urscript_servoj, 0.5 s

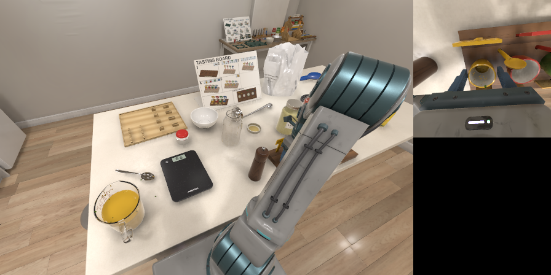R joints 72 26 16 111 -11 45 -50, 293 -402 60, -1 0 -100, -1 -100 0, 69. Torso joints 536. Base. Head -24 44. Camera -1 117 642, 66 -29 -69, -41 -91 0
servoj([1.2650, 0.4461, 0.2801, 1.9316, -0.1874, 0.7924, -0.8645])
rq_move(96)
set_torso([0.536])
set_base([0.000, 0.000, 0.0000])
set_head([-0.4181, 0.7675])

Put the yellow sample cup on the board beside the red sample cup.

servoj([1.2707, 0.4095, 0.2871, 1.9116, -0.1693, 0.8472, -0.8792])
